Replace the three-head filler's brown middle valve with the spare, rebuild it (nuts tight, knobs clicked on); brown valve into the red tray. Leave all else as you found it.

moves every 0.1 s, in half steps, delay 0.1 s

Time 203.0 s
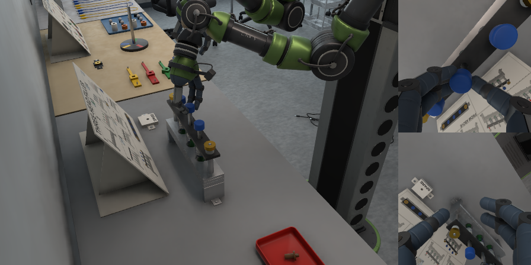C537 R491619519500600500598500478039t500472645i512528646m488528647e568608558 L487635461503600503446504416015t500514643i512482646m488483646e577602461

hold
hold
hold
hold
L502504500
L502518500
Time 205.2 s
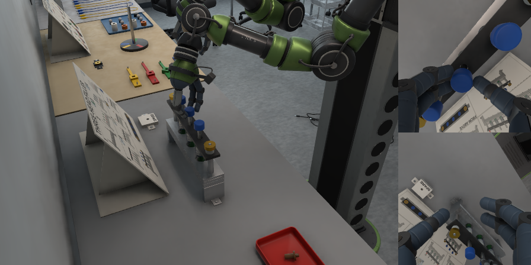C537 R491619519500600500598500478039t500472645i512528646m488528647e568608558 L487638461503600502446504416028t500521644i512476647m488477646e578602461

hold
L502496498
L502478498t500501501
L504458499
L513440490
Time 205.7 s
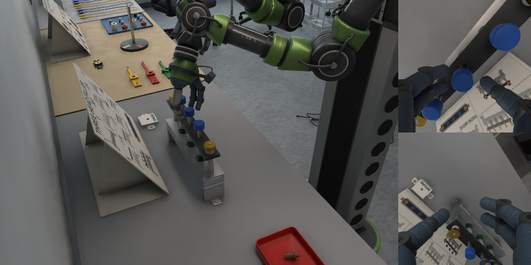C537 R491619519500600500598500478039t500472645i512528646m488528647e568608558 L487637461503600502446504416040t500529645i512472647m488472646e578602461

L529434478
L554438455498500502500
L577446435
L595456420
L604464413
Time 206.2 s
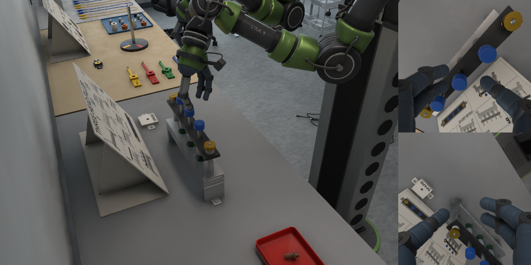C537 R491619519500600500598500478039t500472645i512528646m488528647e568608558 L494626454502600502446502416040t500529646i512472647m488472646e581603459

L607472409498500502500
L609476409
L609480407
L609482409
L604486413498500502500
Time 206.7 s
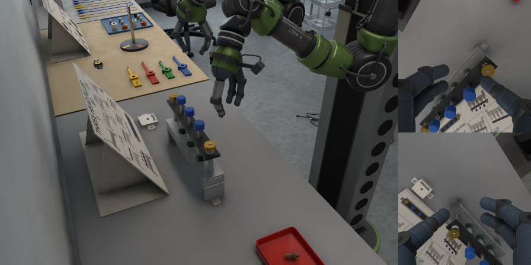C537 R491619519500600500598500478039t500472645i512528646m488528647e568608558 L514621437501600501446501416040t500529646i512472647m488472646e596607455

L595488420
L577490435
L556494455
L534496474498500500500
L518498488
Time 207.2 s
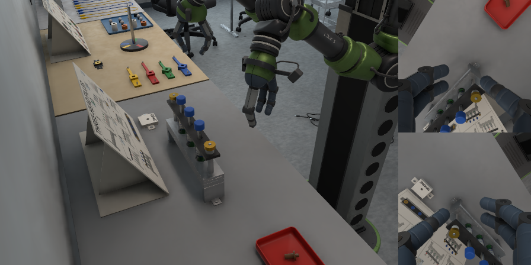C537 R491619519500600500598500478039t500472645i512528646m488528647e568608558 L529619423500600501446500416040t500529646i512472647m488472646e610608455

hold
hold
hold
hold
hold
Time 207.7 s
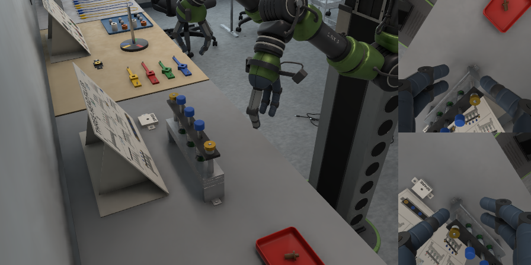C537 R491619519500600500598500478039t500472645i512528646m488528647e568608558 L531619422500600500446500416040t500529646i512472647m488472646e611608455

hold
hold
hold
hold
hold
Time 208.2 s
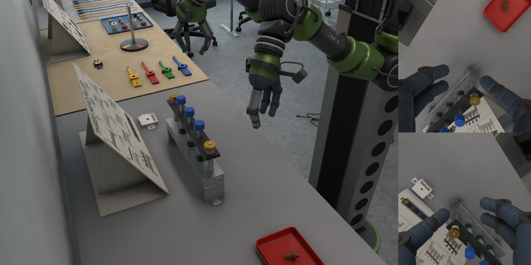C537 R491619519500600500598500478039t500472645i512528646m488528647e568608558 L531619422500600500446500416040t500529646i512472647m488472646e611608455

done
